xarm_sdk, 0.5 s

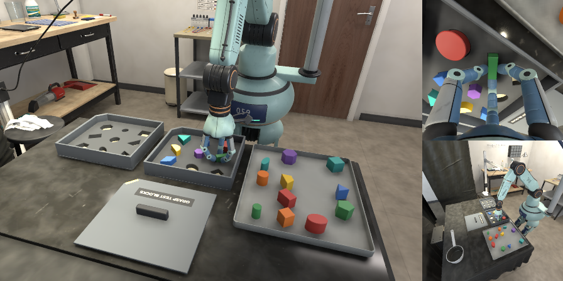R 390 -30 796, -2 2 -100, 100 6 -2, 18, tips 0 -17 146, 16 9 146, -14 7 146. Base. Camera 1091 143 1280, -83 -23 -51, -29 96 3
arm.set_servo_cartesian([389.7, -29.8, 796.2, -178.8, -1.1, 93.6])
arm.set_gripper_position(107)
arm.move_thumb(0.0, -17.2, 146.0)
arm.move_index(15.7, 8.5, 145.8)
arm.move_middle(-14.0, 7.4, 145.6)
base.move(0.0, 0.0, 0.0)

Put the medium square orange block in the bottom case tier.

arm.set_servo_cartesian([392.5, -26.0, 827.8, -178.8, -1.1, 93.1])
arm.set_gripper_position(238)
arm.move_thumb(0.0, -28.3, 147.0)
arm.move_index(24.7, 13.6, 146.2)
arm.move_middle(-24.2, 13.6, 146.0)
base.move(-0.2, 0.0, 0.0)
